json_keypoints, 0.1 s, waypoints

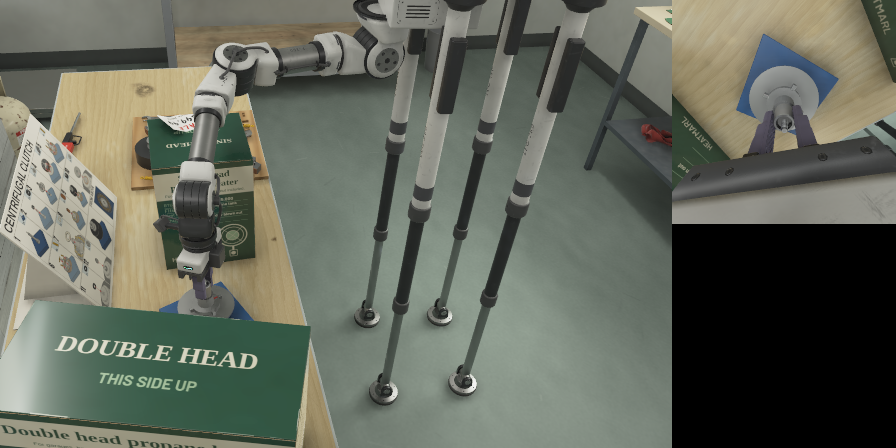R 651 472 114, 0 0 -100, -33 -94 0, 25. Base. Camera 556 1378 1035, -14 -76 -64, -99 13 6
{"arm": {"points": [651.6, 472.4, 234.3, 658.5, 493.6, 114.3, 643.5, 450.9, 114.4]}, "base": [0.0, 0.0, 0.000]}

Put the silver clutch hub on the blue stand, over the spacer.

{"arm": {"points": [650.3, 472.6, 232.3, 656.4, 488.0, 112.3, 645.6, 456.5, 112.3]}, "base": [0.1, -0.1, 0.000]}
